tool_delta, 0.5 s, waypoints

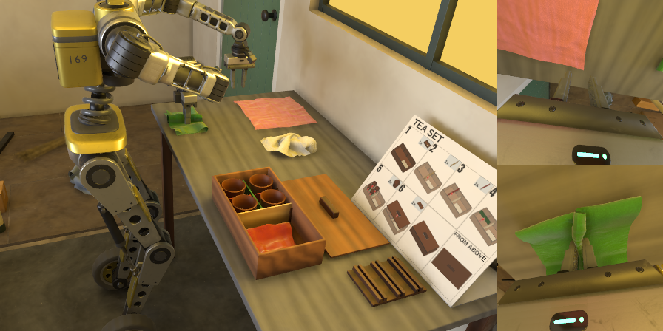R -175 789 1537, 0 100 1, 35 0 -94, 11. L 6 720 1734, 0 100 0, -94 0 -34, 32. Base. Camera 803, 4 53 84, 100 -7 0

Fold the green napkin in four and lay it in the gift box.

R500501498499499499489 L500500500500500499500 B500500500
